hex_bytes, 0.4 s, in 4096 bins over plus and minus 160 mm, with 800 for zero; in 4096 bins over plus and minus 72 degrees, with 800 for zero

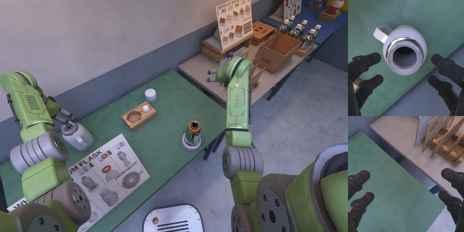R 236 533 607, 5 73 68, 100 0 -7, 100, tips 19 -58 146, 18 58 147, -18 58 146, -18 -58 146. L -536 631 400, 0 100 0, -99 0 16, 69, tips 18 42 147, 18 -43 146, -18 -43 147, -18 43 147. Base. Camera 847, 0 82 57, 100 0 0

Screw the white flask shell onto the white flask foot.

8017FD80480080080035D8008008008008008008008008008008008007EE7F6811800800800728800800800800800800800800800800800800800800800
